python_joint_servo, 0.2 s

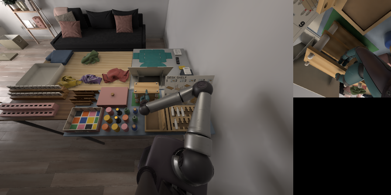R joints -4 84 63 115 28 -80 116, 455 367 182, 92 39 4, 4 1 -100, 27, tips 15 26 125, 23 68 125, 6 68 125, -10 40 66, -21 40 59. Torso joints 796. Camera 7 182 868, 49 20 -84, 38 -92 0
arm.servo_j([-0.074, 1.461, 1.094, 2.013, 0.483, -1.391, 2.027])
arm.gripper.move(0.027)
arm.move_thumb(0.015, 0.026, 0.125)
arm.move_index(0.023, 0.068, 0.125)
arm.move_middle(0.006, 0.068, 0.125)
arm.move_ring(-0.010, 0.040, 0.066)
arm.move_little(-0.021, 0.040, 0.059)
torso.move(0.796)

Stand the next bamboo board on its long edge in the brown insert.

arm.gripper.move(0.018)
arm.move_thumb(0.015, 0.031, 0.125)
arm.move_index(0.023, 0.064, 0.125)
arm.move_middle(0.006, 0.064, 0.125)
arm.move_ring(-0.009, 0.040, 0.066)
